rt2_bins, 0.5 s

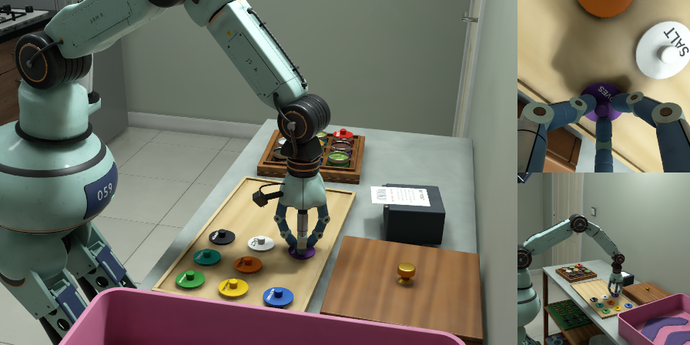R 552 -140 834, 1 0 -100, -22 98 0, 20, tips 0 -18 146, 16 9 146, -16 9 146. Base. Camera 764 -1198 1484, -25 87 -42, 96 27 0

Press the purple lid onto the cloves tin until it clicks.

0 128 128 128 128 128 128 236 128 129 128 124 126 128 130 126 128 128 128 128
